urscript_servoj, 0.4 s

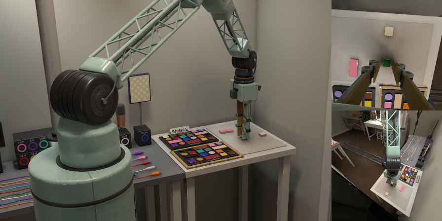R joints -30 62 80 0 38 35, 822 466 41, 0 0 -100, -9 -100 0, 40. Torso joints 226. Base. Camera -183 -1168 795, 34 88 -32, 93 -37 -4
servoj([-0.5316, 1.0789, 1.3956, 0.0010, 0.6712, 0.6171])
rq_move(197)
set_torso([0.226])
set_base([0.000, 0.000, 0.0000])

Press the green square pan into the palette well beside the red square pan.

servoj([-0.5318, 1.0843, 1.3980, 0.0010, 0.6613, 0.6173])
